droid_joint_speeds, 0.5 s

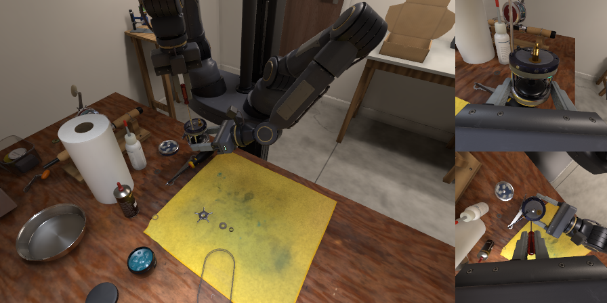R joints -55 43 -24 63 5 87 -14, 443 90 246, -3 9 -100, -75 66 8, 11. L joints 42 34 27 125 65 41 28, 412 99 72, 30 -89 -34, -95 -32 0, 69. Torso joints 528. Base. Camera 863 514 594, -60 -41 -69, -56 83 0

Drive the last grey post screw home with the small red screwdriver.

[0.26, -0.03, 0.48, -0.02, -0.30, 0.00, -2.07, 1.00, 0.00, 0.00, 0.00, 0.00, 0.00, 0.00, 0.00, 0.46, -0.001, 0.000, 0.000, 0.000]
